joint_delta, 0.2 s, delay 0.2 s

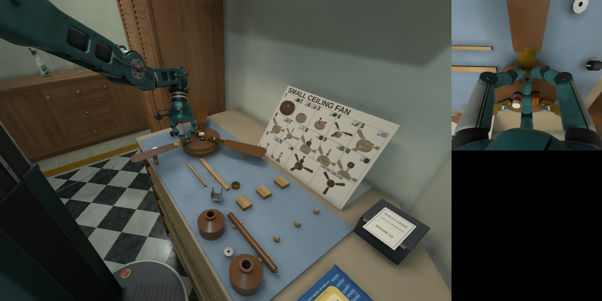R joints -65 47 30 -18 -113 -27, 299 401 92, 0 -1 -100, -2 100 -1, 17, tips 0 -16 151, 15 9 151, -16 9 151. Torso joints 838. Base. Camera 441 -378 566, 3 81 -58, 100 -6 -2

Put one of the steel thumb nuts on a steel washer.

R499489526491495481488t500500500i500500500 B500500500
